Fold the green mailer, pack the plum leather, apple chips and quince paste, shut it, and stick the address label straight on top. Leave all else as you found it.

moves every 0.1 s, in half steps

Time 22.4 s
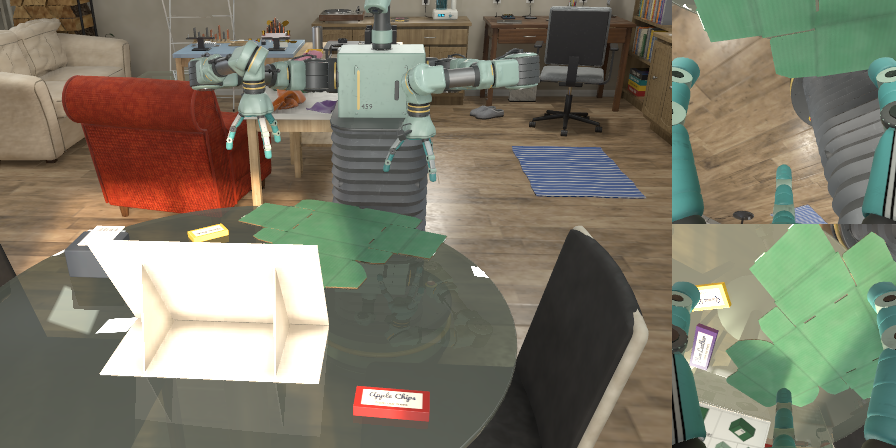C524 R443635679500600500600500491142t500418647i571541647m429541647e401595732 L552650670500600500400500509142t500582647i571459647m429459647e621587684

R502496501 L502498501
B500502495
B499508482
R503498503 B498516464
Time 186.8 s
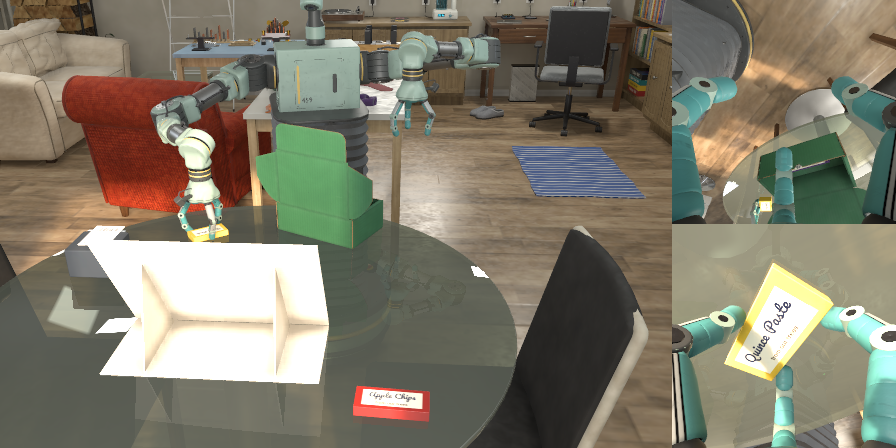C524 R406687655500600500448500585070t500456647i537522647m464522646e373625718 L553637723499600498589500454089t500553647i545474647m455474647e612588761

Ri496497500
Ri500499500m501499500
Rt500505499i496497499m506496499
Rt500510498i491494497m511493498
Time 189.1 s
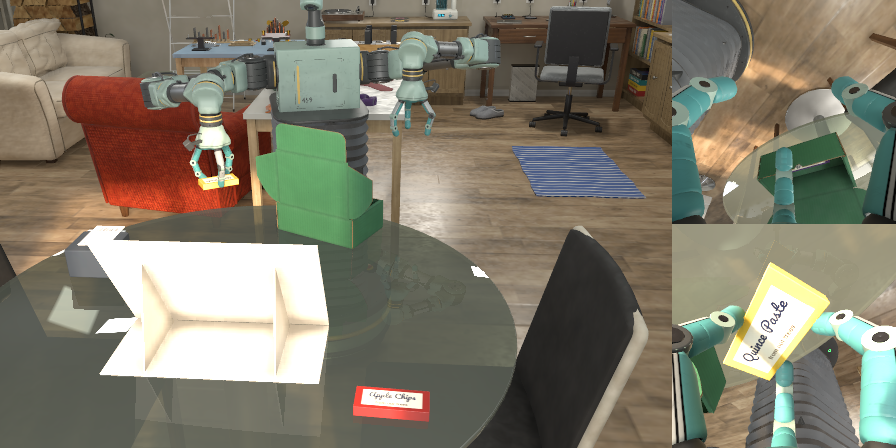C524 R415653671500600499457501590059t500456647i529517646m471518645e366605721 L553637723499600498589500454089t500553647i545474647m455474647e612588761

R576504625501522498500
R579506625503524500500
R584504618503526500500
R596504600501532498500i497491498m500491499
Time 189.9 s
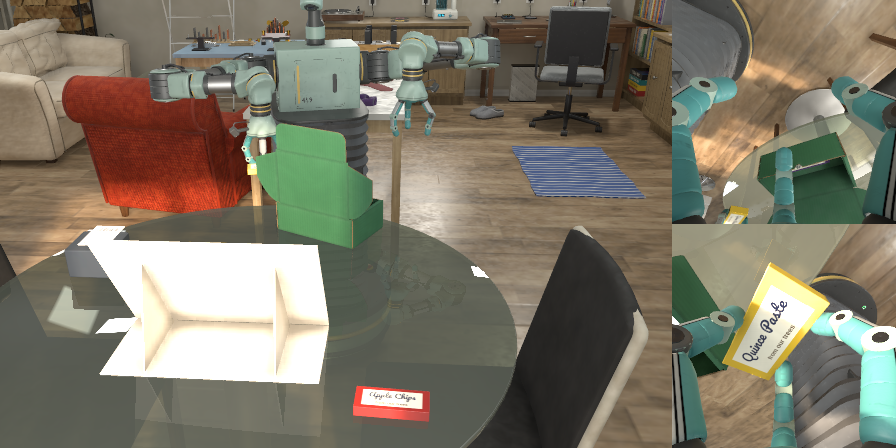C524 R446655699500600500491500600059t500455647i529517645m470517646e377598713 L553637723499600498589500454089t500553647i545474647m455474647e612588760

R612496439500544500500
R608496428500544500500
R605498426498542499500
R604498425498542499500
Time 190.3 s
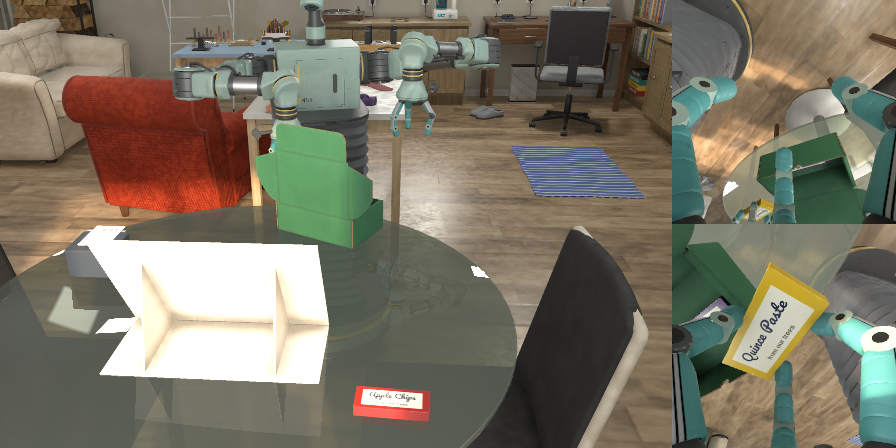C524 R464655688499600501516500599059t500455647i529517645m470517646e396595704 L553637723499600498589500454089t500553647i545474647m455474647e612588761

R604496425498542499500
R604496425498542499500
R602498423498540499500
R595510428498538499500
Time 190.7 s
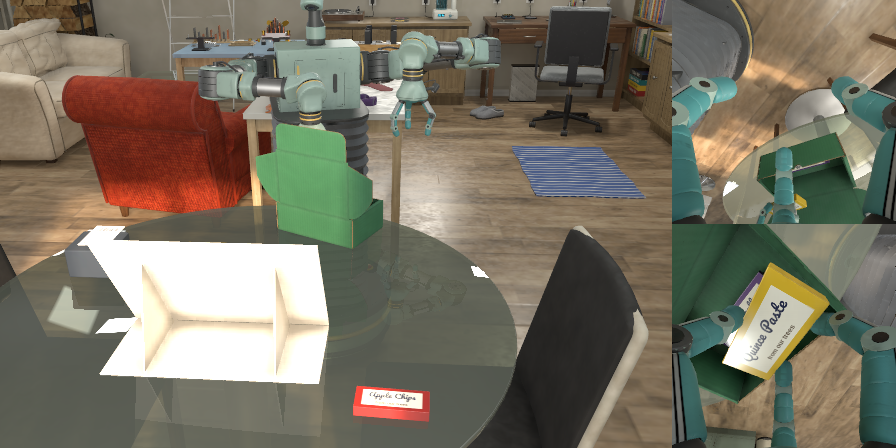C524 R482655675500600501539500592059t500455647i529517645m470517646e416594700 L553637723499600498589500454089t500553647i545474647m455474647e612588761

R585524435498534499500
R557550453498526499500
R531572471
R507588485
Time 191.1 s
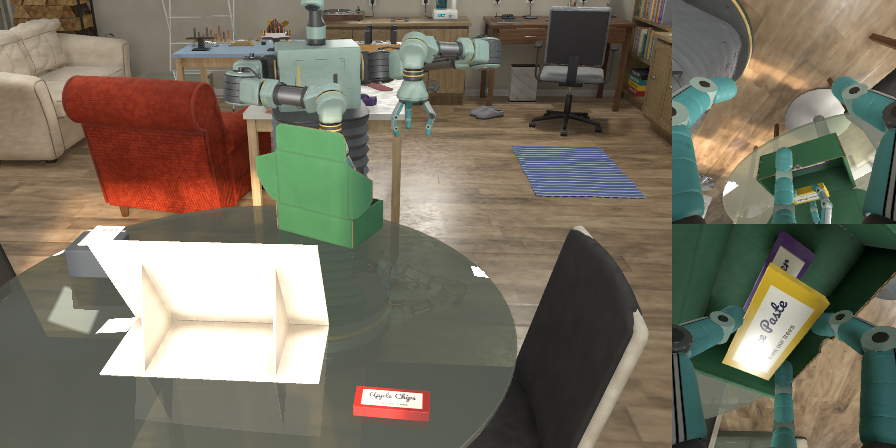C524 R494662666500600501553499585059t500455647i528517645m470517646e431599698 L553637723499600498589500454089t500553647i545474647m455474647e612588761

R497592495
R494584498
R496574499
R497556500
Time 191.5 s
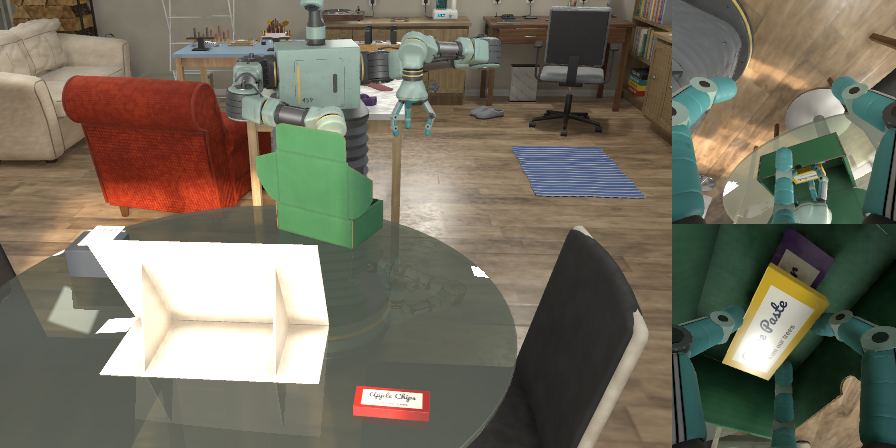C524 R493677665500600501554500584059t500455647i528517645m470517646e432609698 L553637723499600498589500454089t500553647i545474647m455474647e612588761

R499540502t500510498i497495499m501496499
R496520502t500504500i499498500m500498500e504512501
R496508502t500499500i501500500m499500500
Rt500498500i502500500m498501500
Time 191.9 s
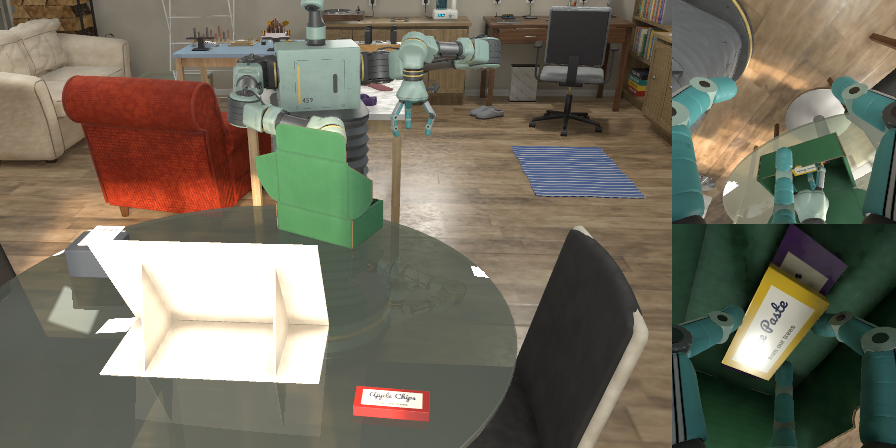C524 R493682665500600500553500584061t500454647i528518646m470518646e432613698 L553637723499600498589500454089t500553647i545474647m455474647e612588761

Rt500497500i504501500m497501500
Rt500496500i505501500m496502500
Rt500490500i517508501m485508501
Rt500492500m487507501
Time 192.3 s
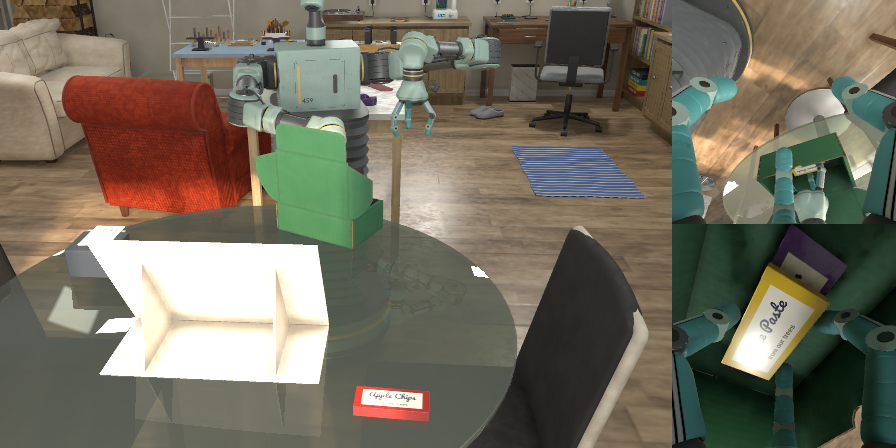C524 R493682665500600500553500584072t500449647i534520646m465521646e432612698 L553637723499600498589500454089t500553647i545474647m455474647e612588761

Rt500497500i511506501
Rt500503500i504502500
hold
hold
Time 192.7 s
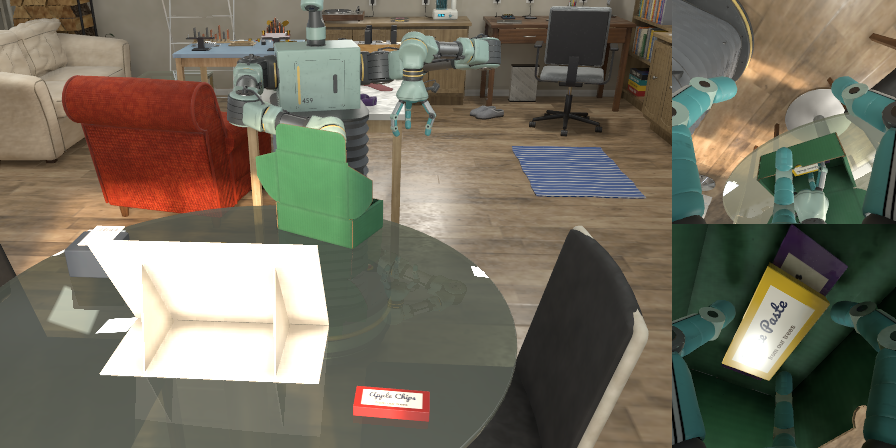C524 R493682665500600500554500584089t500447647i545526647m455526647e432612698 L553637723499600498589500454089t500553647i545474647m455474647e612588761

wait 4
R496498502
hold
hold
R497468503 L519498515500494500500t500508500i507496500m493496500
R499434504 L540498530500486500500
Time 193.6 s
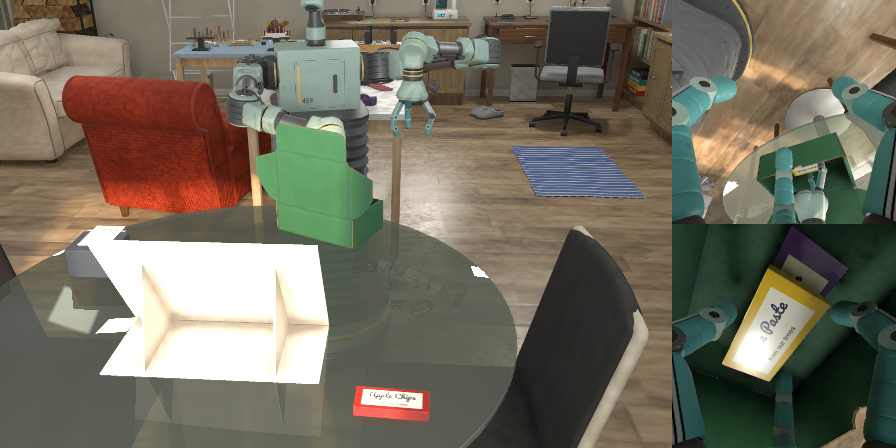C524 R493682665500600500554500584089t500448647i545526647m455526647e432612698 L553637723499600498589500454089t500553647i546474647m455474647e612588761

R501394506 L557498544500480500500
R503372513 L563498549500478500500
R495364519 L563498549501478498500
R478370526 L564498548501478498500
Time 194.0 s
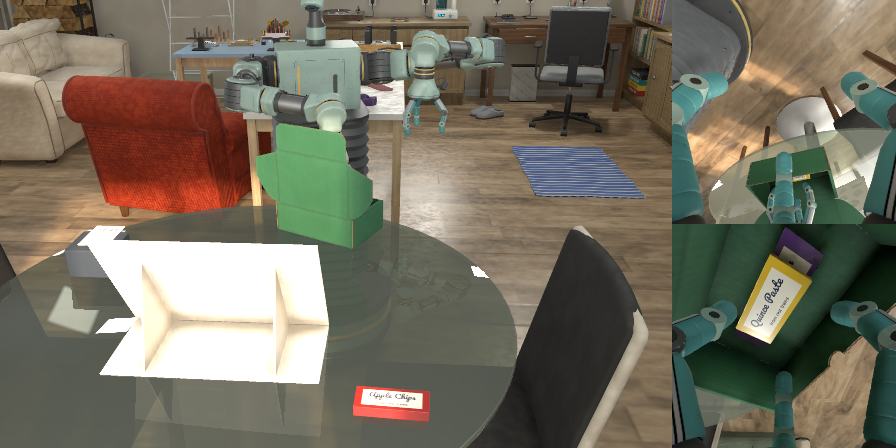C524 R493664666500600500553500585089t500448647i545526647m455526647e430600698 L563638730499600498594500465105t500561647i552470647m448470647e619590773

R444398542 L561498548501480498500
R413426558 L561498548503480500500
R392450572 L561498548501480498500
R384460575 L561498548501478498500
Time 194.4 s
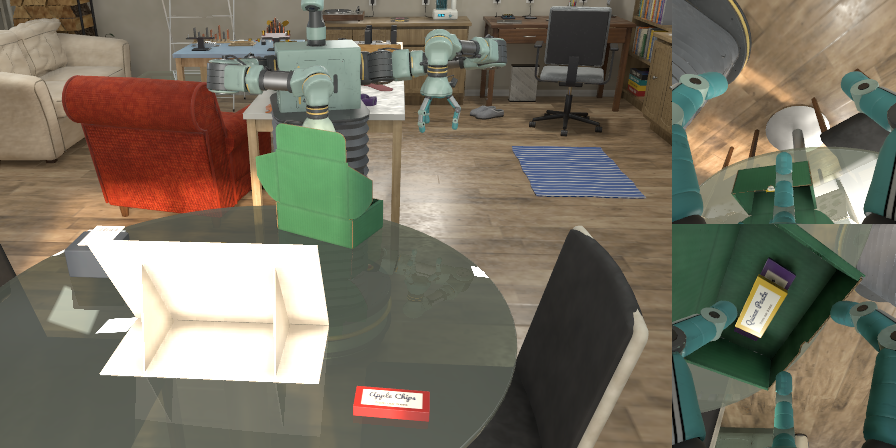C524 R482649674500600499553500584089t500448647i545526647m455526647e416589700 L574638738500600499597500476105t500561647i552470647m448470647e623593787

R382464577 L561498548500478500500
R382466577 L564500548500478500500
R382466577 L564500548500478500500
R380466577502502501500 L564498548501478498500
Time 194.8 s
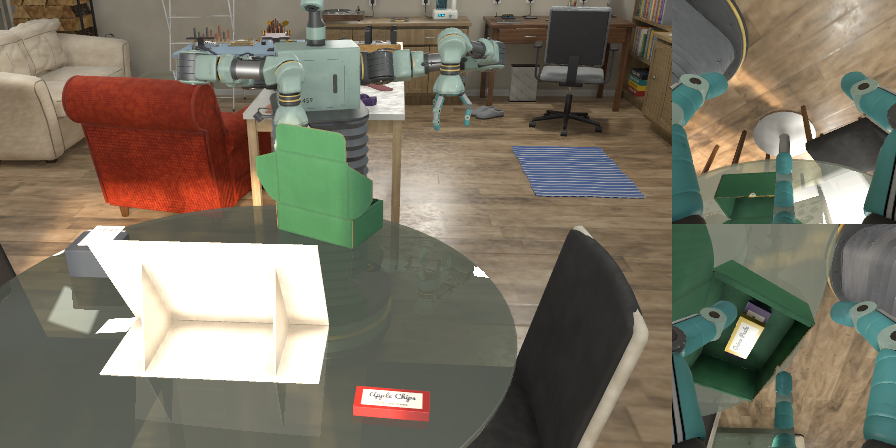C524 R463644686500600499554500584089t500448647i545526647m455526647e396584707 L585638745499600499599500489105t500561647i552470647m448470647e626598801

R380466577 L561498548501478498500
R380464577 L563498547501480498500
R381466575 L563498547501480498500
R387466570 L560498544501480498500
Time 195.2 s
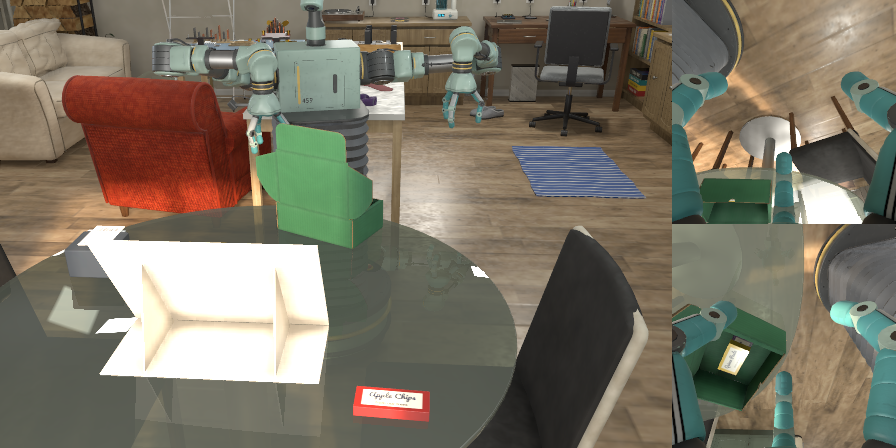C524 R444638698500600499554500584089t500448647i545526647m455526647e376581718 L595638753500600499600500501105t500561647i552470647m448470647e626603812

R418476552 L543498533
hold
hold
hold
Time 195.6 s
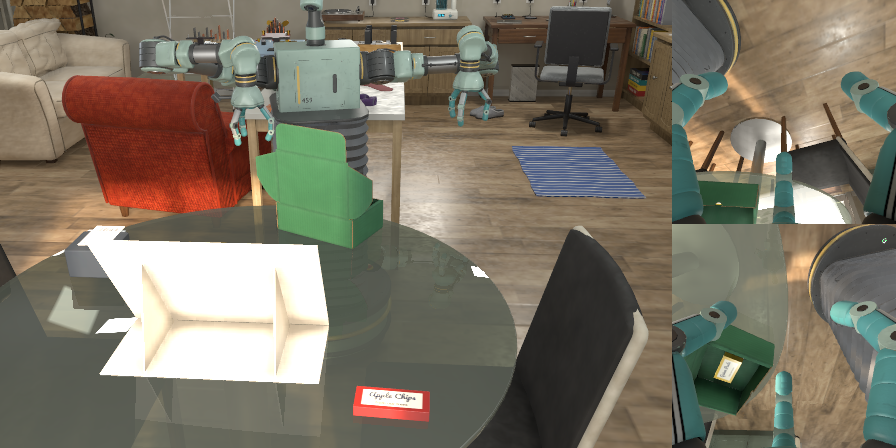C524 R434636705500600500554500584089t500448647i545526647m455526647e367581726 L601638757500600500600500507105t500561647i552470647m448470647e625606818

hold
R497498503 L497496503500498500500
hold
hold
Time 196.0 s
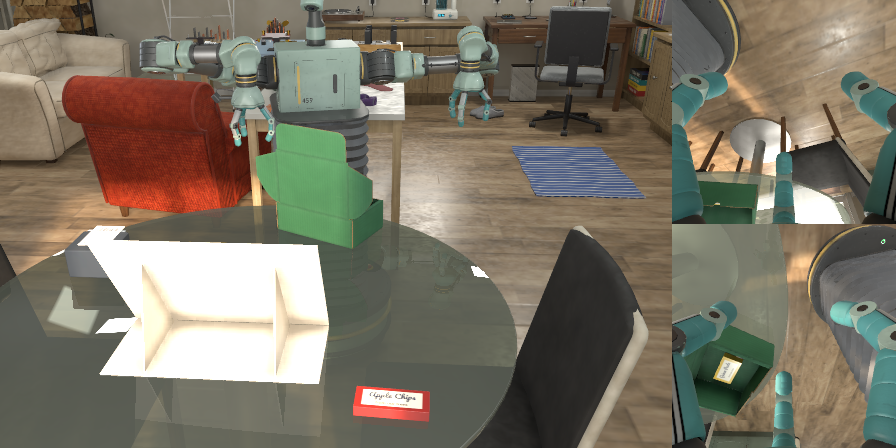C524 R434636705500600500554500584089t500448647i545526647m455526647e367581726 L601638757500600500600500507105t500561647i552470647m448470647e625606817

R499498502
B500501499
B500504495
B500510489
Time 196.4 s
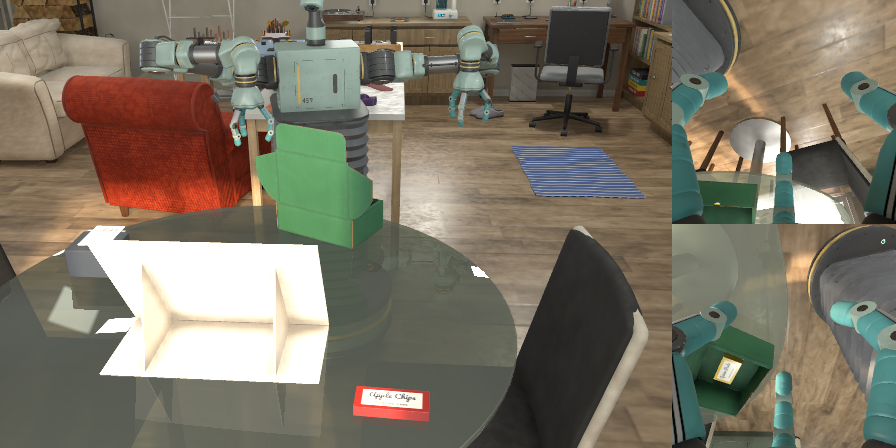C524 R434636705500600500555500584089t500448647i545526647m455526647e367581726 L601638756500600500600500507105t500561647i552470647m448470647e626606817

B500515482
B500521476
B500526470
B500532464
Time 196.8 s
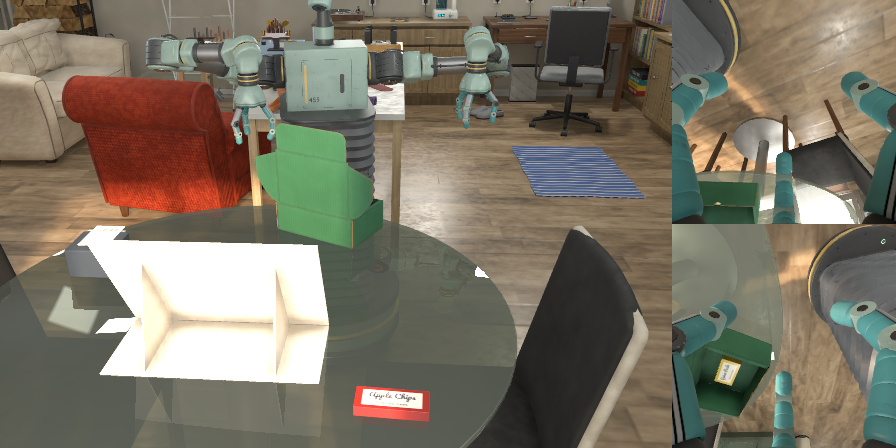C524 R435636709500600500560500580089t500448647i545526647m455526647e370581734 L605638750500600500600500501105t500561647i552470647m448470647e634606809

B500536458
B500540452
B501545447
B501550442
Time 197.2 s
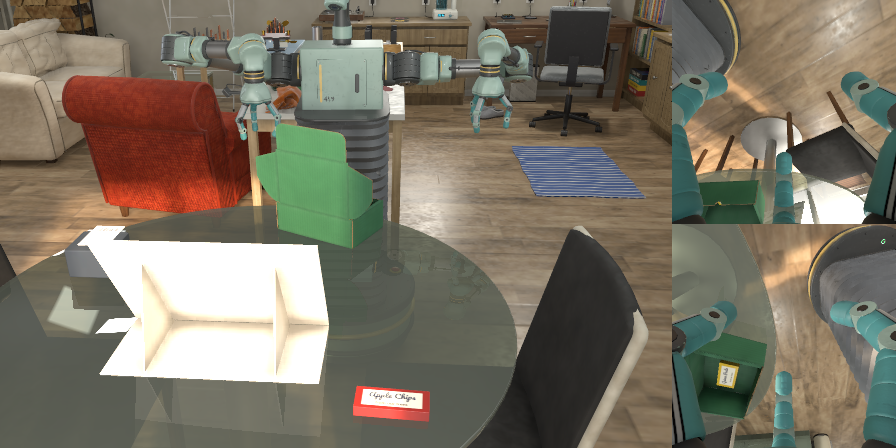C524 R439636719500600500571500571089t500448647i545526647m455526647e377581751 L613638734500600500599500486105t500561647i552470647m448470647e648606791

B502554437
B502557433
B503561429
B503564425
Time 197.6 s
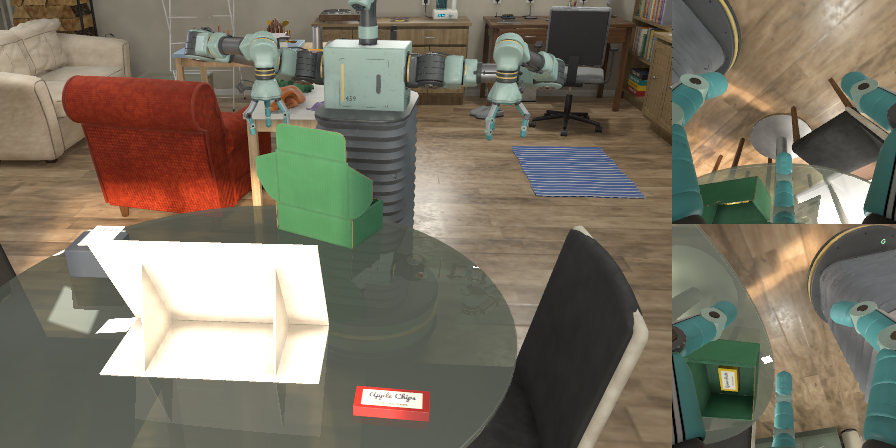C524 R445636728500600500581500558089t500448647i545526647m455526647e391581772 L620638715500600500596500471105t500561647i552470647m448470647e664606763

B503567421
B503570418
B503573415
B504574413
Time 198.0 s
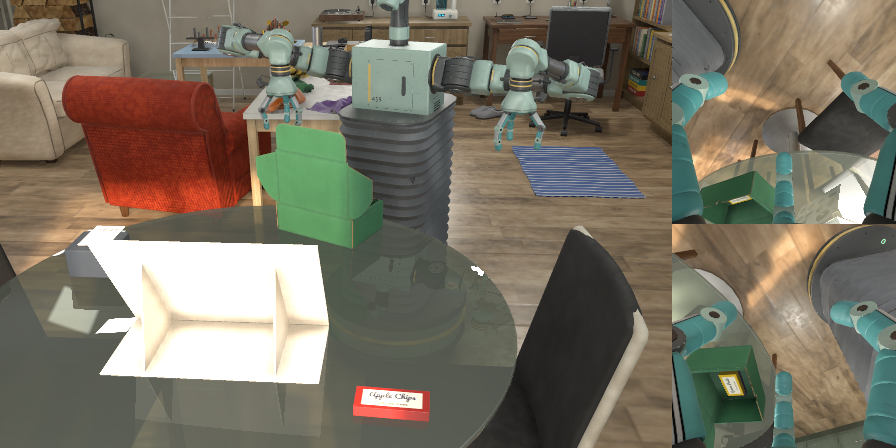C524 R457636741500600500593500536089t500448647i545526647m455526647e412581794 L623638685500600500585500447105t500561647i552470647m448470647e677606724

B504575411
B504577410
B504578409
B505578409
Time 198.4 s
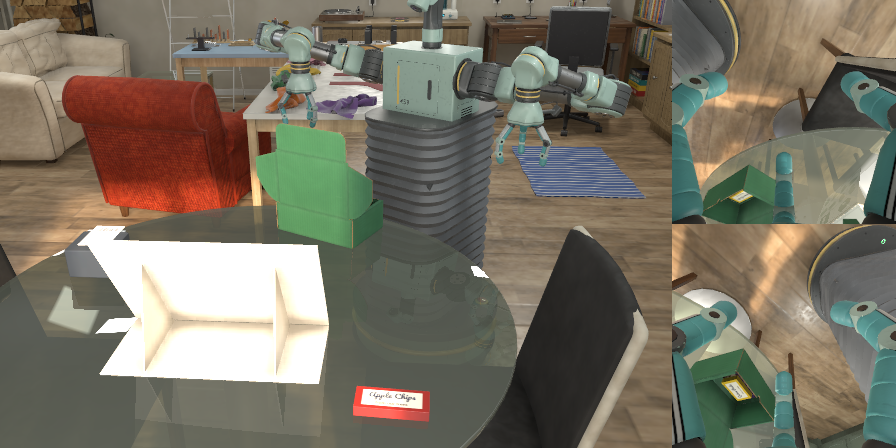C524 R472636750500600500599500512089t500448647i545526647m455526647e442581813 L619638654500600500569500428105t500561647i552470647m448470647e681606679

B505578408
B504578409
B504577409
B504576411
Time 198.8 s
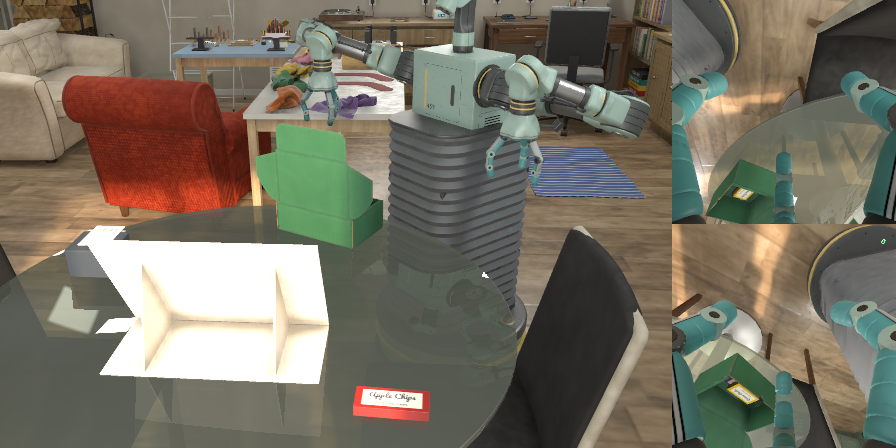C524 R489636755500600500599500486089t500448647i545526647m455526647e475581824 L607638626500600500549500413105t500561647i552470647m448470647e673606634

B504575412
B504573415
B504571417
B503568420
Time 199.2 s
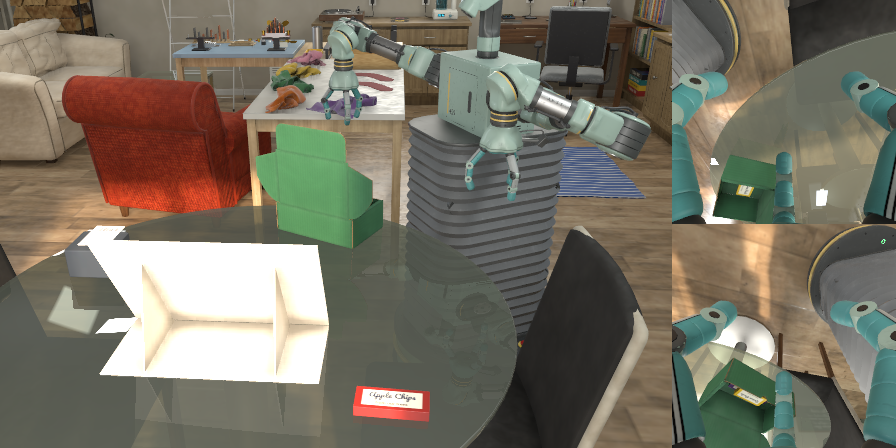C524 R503636756500600500594500466089t500448647i545526647m455526647e508581826 L592638605500600500530500405105t500561647i552470647m448470647e656606595

B502565424
B502562428
B502559431
B502555435
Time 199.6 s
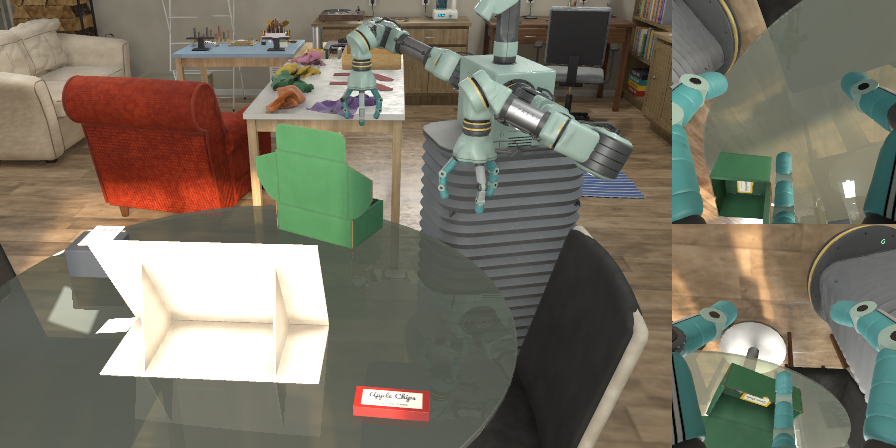C524 R519636754500600500584500446089t500448647i545526647m455526647e536581821 L571638586500600500508500400105t500561647i552470647m448470647e634606565

B502551440
B501546446
B501542451
B500537456
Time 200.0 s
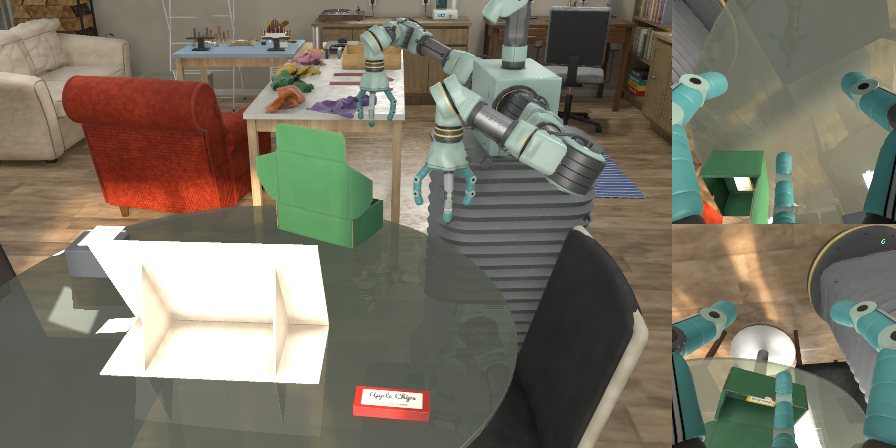C524 R528636750500600500575500434089t500448647i545526647m455526647e557581814 L555638577500600500493500400105t500561647i552470647m448470647e613606546

B500533462
B500527468
B500522474
B500517480
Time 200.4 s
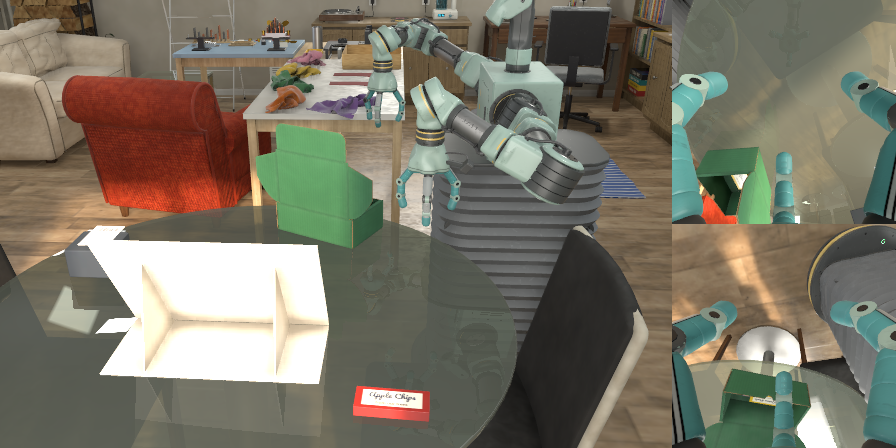C524 R533636747500600500569500428089t500448647i545526647m455526647e569581809 L545638573500600500484500401105t500561647i552470647m448470647e600606536

B500512487
B500506493
hold
hold
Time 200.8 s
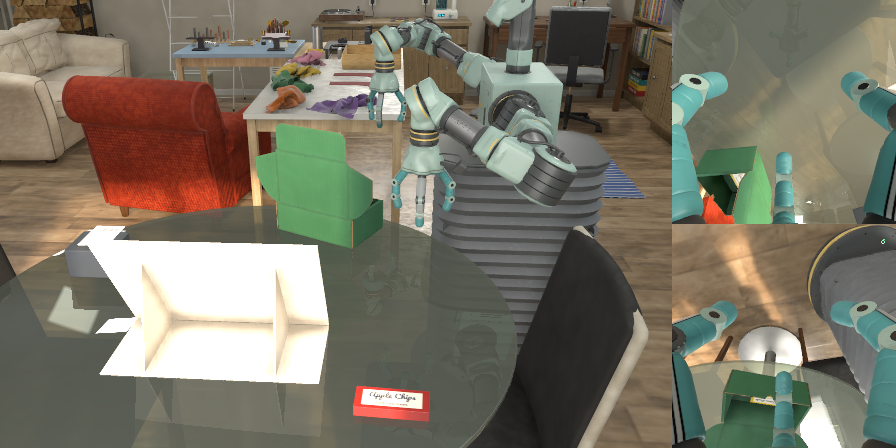C524 R534636747500600500568500427089t500448647i545526647m455526647e572581807 L543638572500600500483500402105t500561647i552470647m448470647e596606534

hold
hold
hold
L491512461494500501500
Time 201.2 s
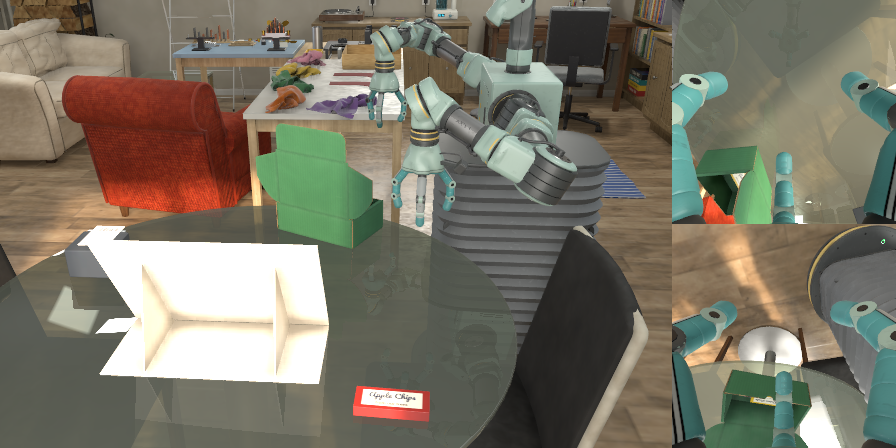C524 R534636747500600500568500427089t500448647i545526647m455526647e571581807 L543638572500600500483500402105t500561647i552470647m448470647e596606534

L478528423490500502500
L469542386486498501500
L467546377485498503500
L467546374485498503500
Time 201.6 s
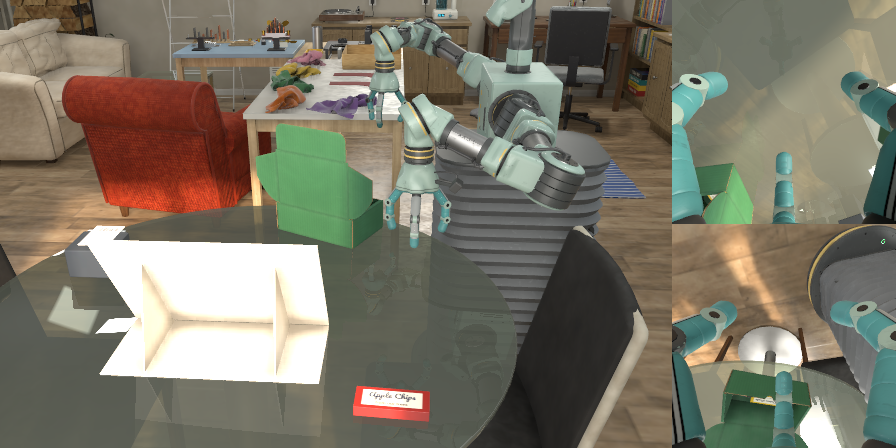C524 R534636747500600500568500427089t500448647i545526647m455526647e572581807 L538645555499600493483493402105t500561647i552470647m448470647e600608533

L467546374483500504500
Re498500499 L465546373483500504500e504518501
L464544374483500504500e496516502
L464544374483500504500
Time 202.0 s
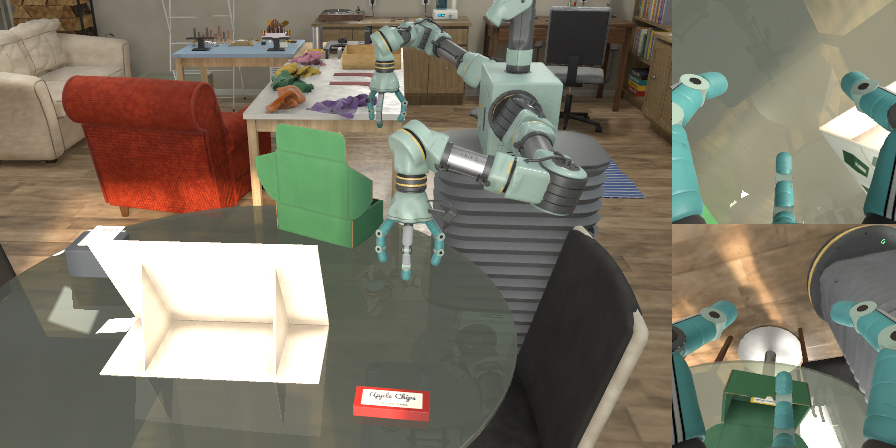C524 R534636747500600500568500427089t500448647i545526647m455526647e572581807 L532653534498599485484485402105t500561647i552470647m448470647e602611533

L465544375482498503500
L465546375482498503500
L465544375482498503500
L464544377483500504500
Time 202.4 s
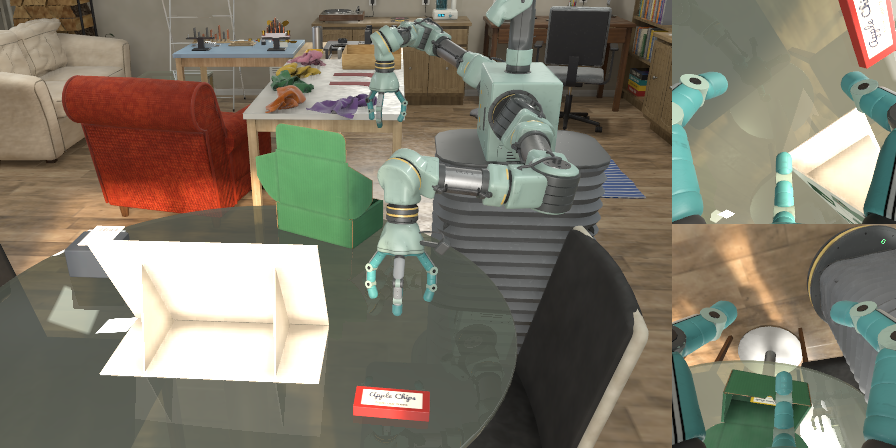C524 R534636747500600500568500427089t500448647i545526647m455526647e572580807 L526661513497597476485476404105t500561647i552470647m448470647e599610534

L466544378483500504500
L468548385483500504500
L473550392486500504500
L478554404489500504500
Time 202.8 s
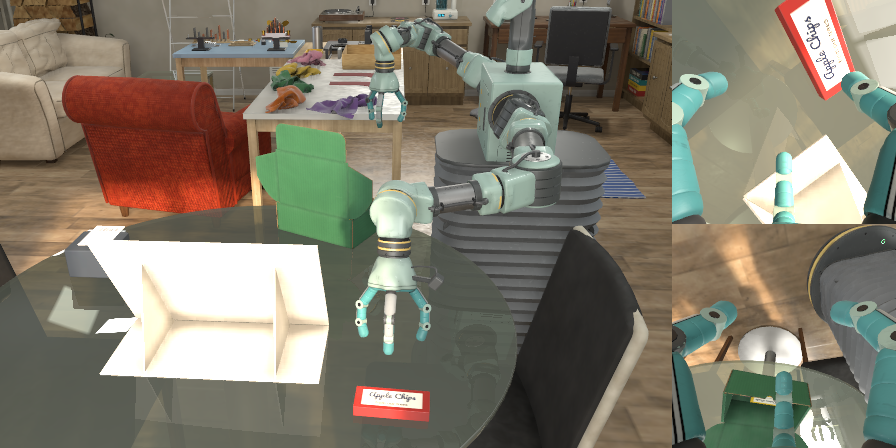C524 R534636747500600500568500427089t500448647i545526647m455526647e572580807 L521670494496595469485469406105t500561647i552470647m448470647e592608534

L482554412492500504500
L485556420492500504500
L487554427
L492538450493500502500
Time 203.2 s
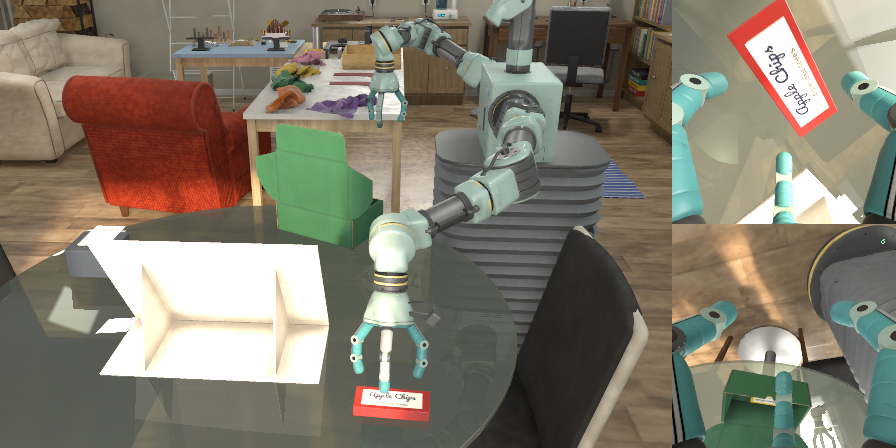C524 R534636747500600500568500427089t500448647i545526647m455526647e572580807 L519680481495594466486466407105t500561647i552470647m448470647e581606537

L496518473
hold
hold
hold
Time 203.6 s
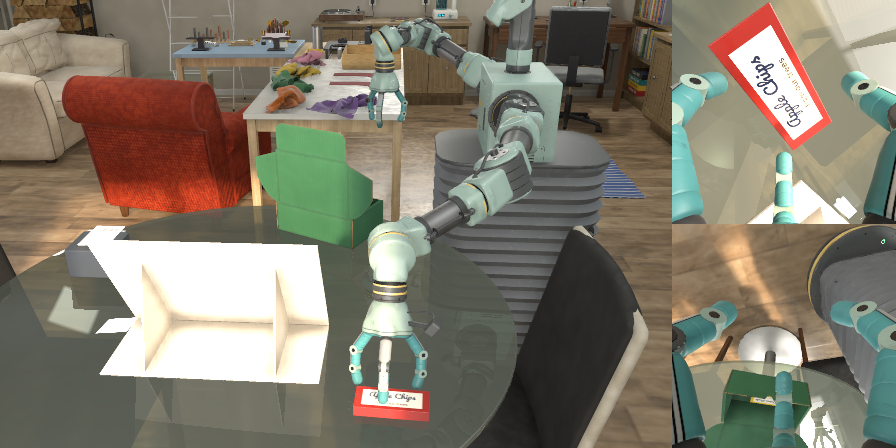C524 R534636747500600500568500427089t500448647i545526647m455526647e572580807 L518681478495593465486464408105t500561647i552470647m448470647e578607538

hold
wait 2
L501494506
hold
hold
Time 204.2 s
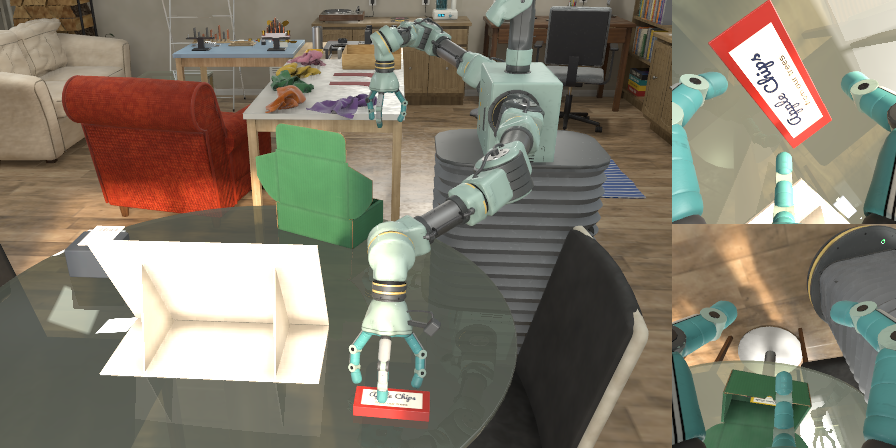C524 R534636747500600500568500427089t500448647i545526647m455526647e572580807 L518681479495593465486464408105t500561647i552470647m448470647e578607538

hold
hold
L512514502502500501500
L518532500503498500500
L523544501
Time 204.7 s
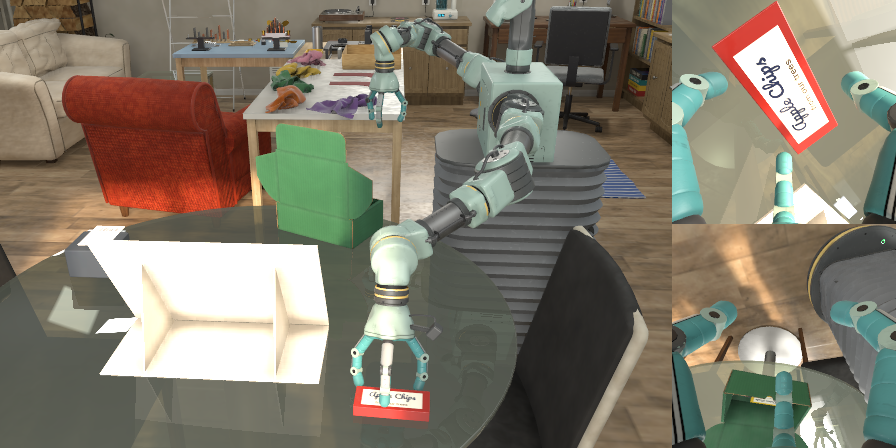C524 R534636747500600500568500427089t500448647i545526647m455526647e572580807 L520684479495594465486465407105t500561647i552470647m448470647e578608538

L519544502503498500500
L514542509506498499500m499499500
L513546513508500499500i501496501m501496500
L511540525515500497500i503493502m500495501
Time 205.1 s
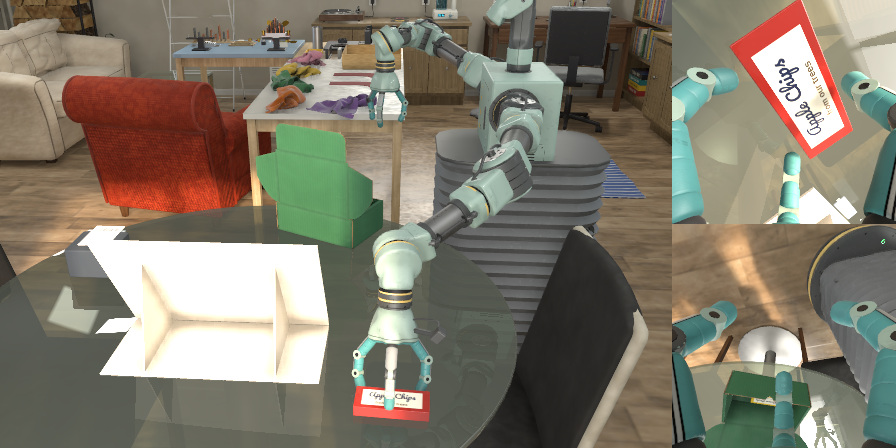C524 R535636748500600500568500427089t500448647i545526647m455526647e572580807 L521686481495595468488468406100t500561647i551480645m445479645e577609538

L510530535519502495500i505489502m501491501
L513522544525502495500i506483503m501487502
L511516550526502493500i507478502m501483502
L511510553528502494500t500499500i508476502m501482502
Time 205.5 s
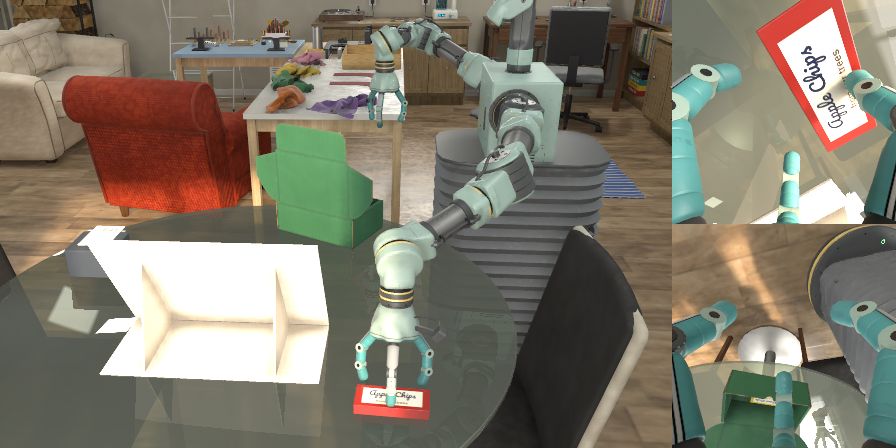C524 R535636747500600500568500427089t500448647i545526647m455526647e571580806 L522686488497598482487482403105t500565646i553480646m446476646e578609538

L511508553528500494500t500496500i507476500m500484501
L511506553529500496500i505482499m501486500
L511502553529500496500t500482502i499494500m504497500
L510502542t500479503i498504500m501504500
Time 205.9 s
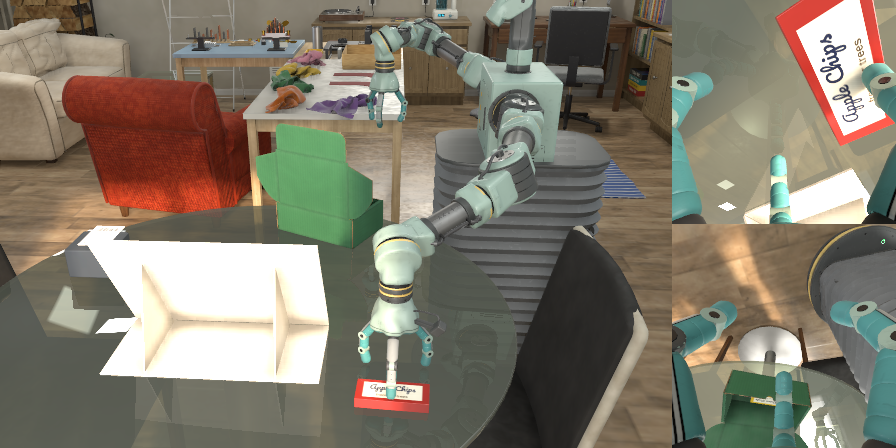C524 R535636747500600500568500427089t500448647i545526647m455526647e571580807 L523685495499600493487493401123t500575644i557460646m448463647e580608537

L508506528518502497500t500481503i498507501m500507500
Lt500485503i498507500m501507500
Lt500488503i497505500m502505500
Lt500489503m503503500
Lt500493503i496503500m504503500
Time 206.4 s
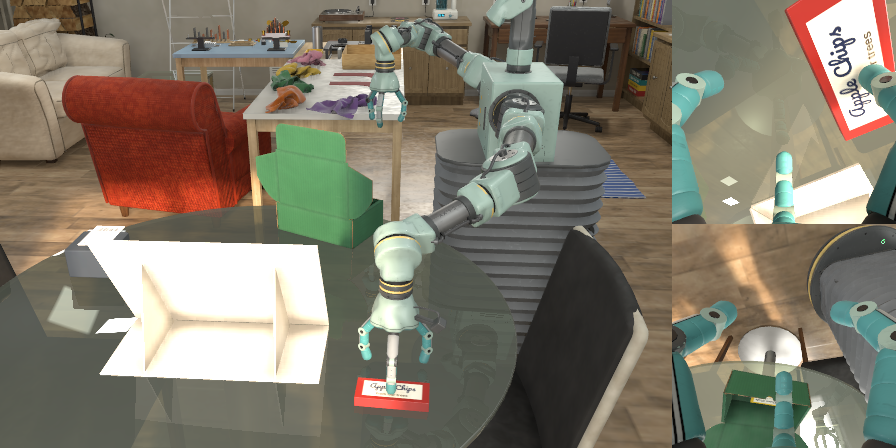C524 R535636748500600500568500427089t500448647i545526647m455526647e571580807 L523685497499600495487495401115t500574644i555468646m449471647e581608537

Li495503500m504502500
Lm504502500
Li495503500m504502500
Lt500492502i495503500m504502500
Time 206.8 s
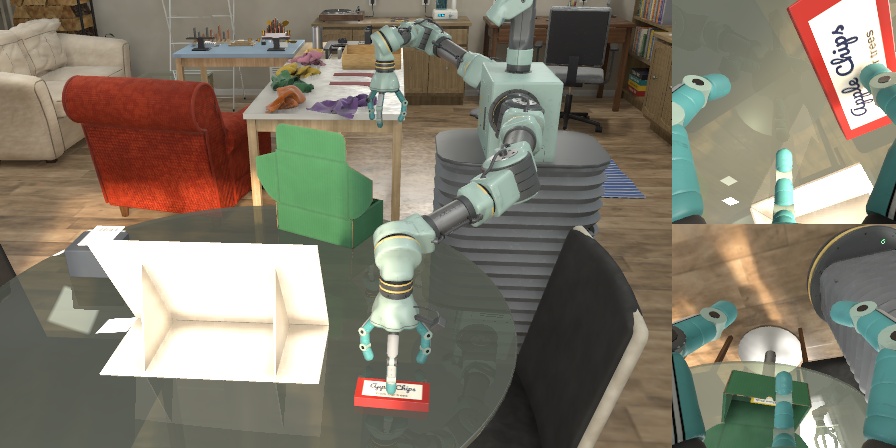C524 R535636748500600500568500427089t500448647i545526647m455526647e571580807 L523685497499600495487495401108t500575645i549471646m454473647e581608537

Lm504502500
Li495503500m504502500
Li496503500m504503500
Li496503500m504503500
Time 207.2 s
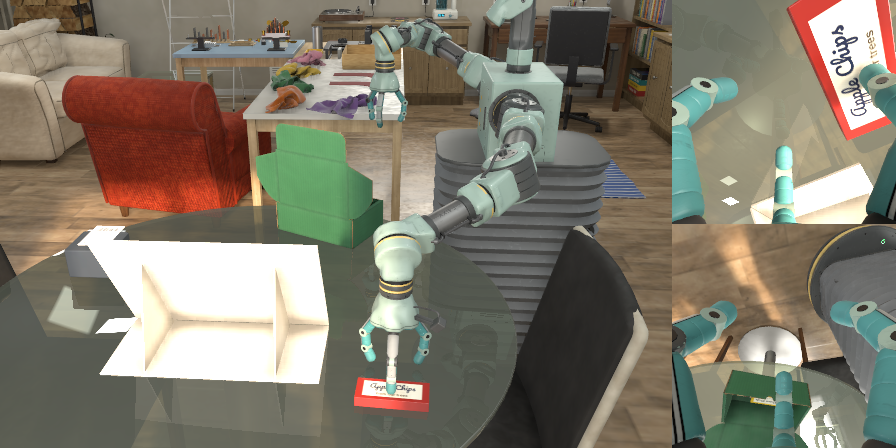C524 R535636748500600500568500427089t500448647i545526647m455526647e571580807 L523685497499600495487495401101t500574645i545474646m457475647e581608537

Li496503500m504503500
Li495502500m504502500
Li495502500m505502500
Li496502500m505502500
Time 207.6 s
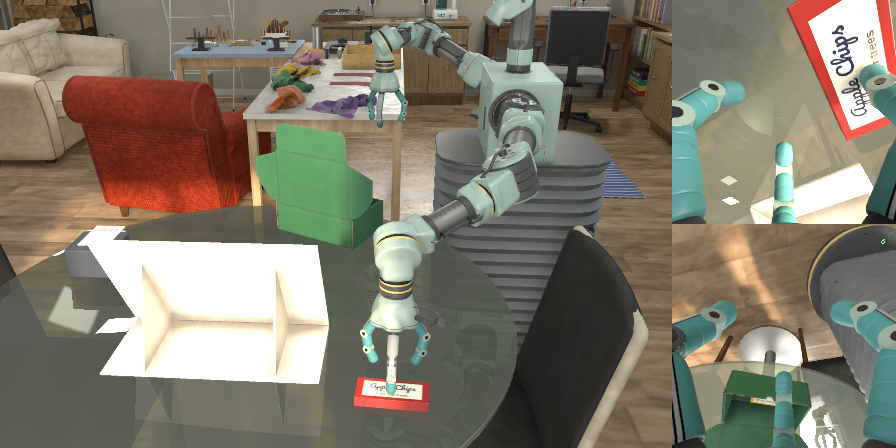C524 R535636748500600500568500427089t500448647i545526647m455526647e571580807 L523685497499600495487495401092t500574644i539478646m463479647e581608537

Li496503500m504502500
Li496503500m504503500
Li496502500m504503500
Li496502500m505503500
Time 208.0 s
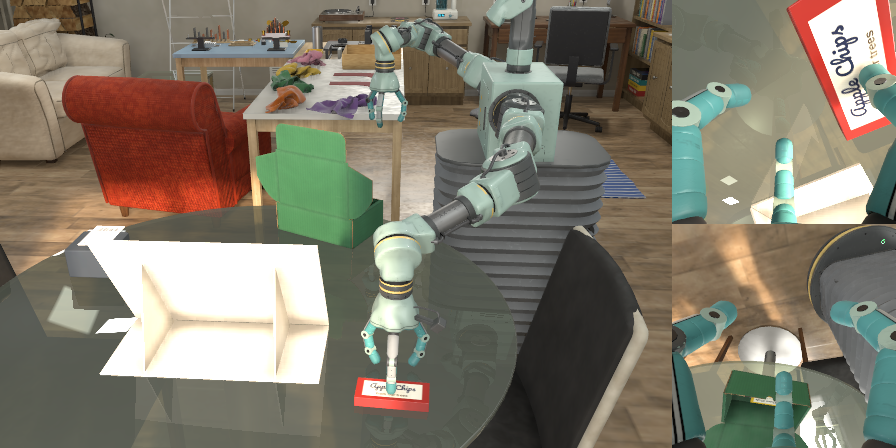C524 R535636748500600500568500427089t500448647i545526647m455526647e571580807 L523685497499600495487495401085t500574644i534480647m468482647e581608537

Li496502500m505503500
Li496502500m505503500
Li496502500m505503500
Li496502500m505503500
